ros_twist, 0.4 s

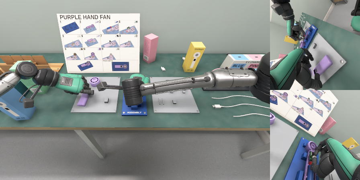R 517 -2 39, 23 -5 -97, 96 -15 23, 1, tips 18 34 106, 19 56 108, 6 45 63, -10 43 56, -22 42 51. L 511 238 23, 39 -7 -92, 8 100 -4, 28, tips 16 -17 107, 16 -77 107, 6 -43 74, -10 -40 66, -21 -39 59. Base. Head 0 39. Camera 156 0 451, 66 0 -75, 0 -100 0

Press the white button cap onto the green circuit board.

right_twist: {linear: {x: 0.000, y: 0.000, z: 0.000}, angular: {x: 0.00, y: 0.00, z: 0.00}}
right_gripper: {position: 0.006}
right_thumb: {thumb_x: 0.000, thumb_y: -0.004, thumb_z: 0.000}
right_index: {index_x: -0.002, index_y: 0.010, index_z: 0.000}
right_middle: {middle_x: 0.000, middle_y: -0.002, middle_z: 0.017}
right_ring: {ring_x: -0.001, ring_y: -0.004, ring_z: 0.015}
right_little: {little_x: -0.001, little_y: -0.001, little_z: 0.006}
left_twist: {linear: {x: 0.000, y: 0.000, z: 0.000}, angular: {x: 0.00, y: 0.00, z: 0.00}}
left_gripper: {position: 0.028}
left_thumb: {thumb_x: 0.000, thumb_y: 0.000, thumb_z: 0.000}
left_index: {index_x: 0.000, index_y: 0.000, index_z: 0.000}
left_middle: {middle_x: 0.000, middle_y: 0.000, middle_z: 0.000}
left_ring: {ring_x: 0.000, ring_y: 0.000, ring_z: 0.000}
left_little: {little_x: 0.000, little_y: 0.000, little_z: 0.000}
cmd_vel: {linear: {x: 0.000, y: 0.000}, angular: {z: 0.000}}
head: {pan: 0.00, tilt: 0.00}
